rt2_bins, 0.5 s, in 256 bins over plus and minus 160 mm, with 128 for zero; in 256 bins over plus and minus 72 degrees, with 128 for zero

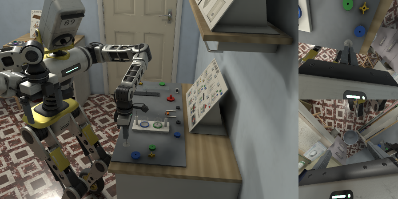R 278 -293 1079, 0 0 -100, 0 100 0, 110. L 422 -31 859, 1 0 -100, 41 -91 0, 4. Base. Camera 922 -746 1539, -41 76 -50, 87 49 2

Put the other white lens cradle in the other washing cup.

0 128 128 128 128 128 128 0 119 229 148 128 128 128 255 128 128 128
